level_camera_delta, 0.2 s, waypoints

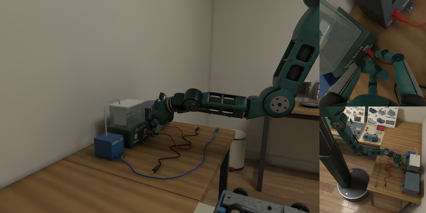R -35 302 857, -40 81 43, 82 52 -23, 24, tips 0 29 106, 14 8 152, -14 8 152. Base. Camera 354, 0 23 97, 100 1 0

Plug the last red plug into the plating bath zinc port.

R501502501505500507499t500500500i500500499m500500500 B501500500
